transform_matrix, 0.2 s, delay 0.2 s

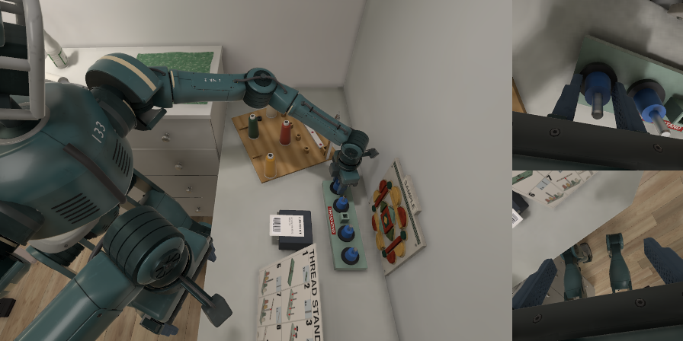R 399 -99 374, 0 0 -100, 0 -100 0, 110. L 572 411 51, -1 0 -100, 51 -86 0, 38. Base. Camera 553 -143 858, -26 51 -82, 91 41 -4
right matrix: 1.000 0.000 0.000 0.399 0.000 -1.000 0.001 -0.099 0.000 -0.001 -1.000 0.374; gripper: 0.110
left matrix: 0.860 0.511 -0.009 0.572 0.511 -0.860 0.000 0.411 -0.007 -0.004 -1.000 0.051; gripper: 0.038
base: 0.000 0.000 0.000

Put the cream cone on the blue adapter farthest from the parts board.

left matrix: 0.859 0.512 -0.008 0.572 0.512 -0.859 0.002 0.411 -0.006 -0.006 -1.000 0.066; gripper: 0.043
